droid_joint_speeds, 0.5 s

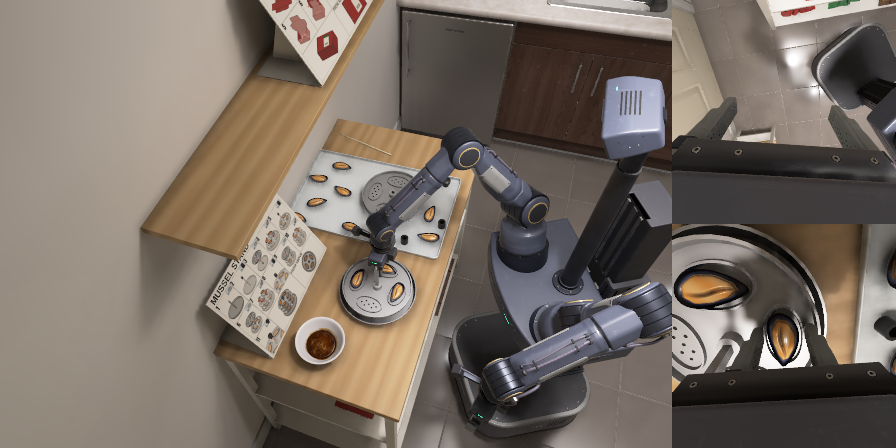R joints -15 40 -12 91 -15 53 51, 512 -170 55, 0 0 -100, -58 -82 0, 49. L joints -6 2 -21 106 -16 65 -54, 377 344 181, 6 -6 -100, -70 -71 0, 110. Torso joints 512. Base. Camera 664 682 1503, -2 -59 -81, -98 16 -10

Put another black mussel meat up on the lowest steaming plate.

[-0.01, -0.05, 0.00, 0.00, 0.00, 0.05, -0.01, 0.56, 0.00, 0.00, 0.00, 0.00, 0.00, 0.00, 0.00, 0.00, 0.000, 0.000, 0.000, 0.000]
